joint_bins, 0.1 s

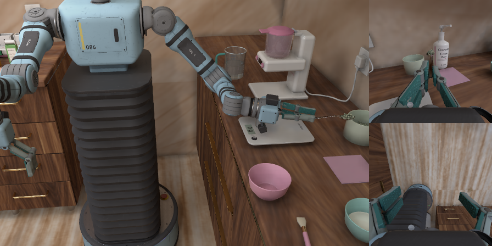R joints 70 0 46 0 -115 0, 553 -212 83, 0 0 -100, 0 -100 0, 120. L joints 8 42 94 -40 -77 76, 405 635 111, 30 95 -7, 95 -30 -3, 8. Torso joints 346. Camera 1243 185 640, -84 7 -53, 9 100 -1

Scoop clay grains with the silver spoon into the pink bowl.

128 128 128 128 128 128 255 136 113 129 116 127 118 0 128
